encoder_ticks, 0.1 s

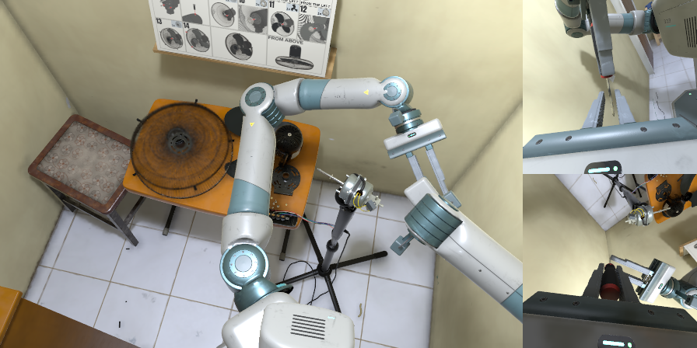R joints 123 6 -71 105 -87 97 -77, 489 120 1302, 54 20 -82, -5 98 20, 29. L joints 93 57 -70 103 -28 66 95, 525 139 1254, -17 -93 -33, -82 32 -48, 24. Torso joints 678. Base. Camera -14 -29 2259, 21 39 -90, 85 -52 -3
3448,2115,1241,3243,1056,3153,1175,29,3101,2698,1253,3217,1733,2801,3127,24,678,0,0,2048

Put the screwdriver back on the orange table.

3448,2116,1241,3243,1056,3153,1175,19,3101,2699,1253,3216,1734,2801,3126,0,678,0,0,2048
